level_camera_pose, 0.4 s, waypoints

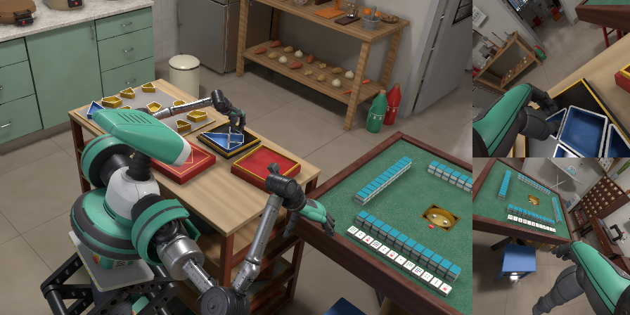R 252 935 967, 0 100 1, 96 0 27, 96, tips 15 -12 123, 21 106 124, 4 106 125, -13 107 122, -28 104 102. L 71 1150 1797, 2 100 3, -68 3 -73, 14, tips 15 -32 125, 24 -62 126, 6 -62 125, -10 -42 60, -22 -40 54. Base. Camera 1194, 4 58 81, 100 -6 0
R563734492500600501596500527096t500500500i500500500m500500500r500500500l500500500 L518787699502600503432503427014t500500500i500500500m500500500r500500500l500500500 B500500500

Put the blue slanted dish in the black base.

L514781700502600503432503427015t501500500m501500500r500502504l501501504
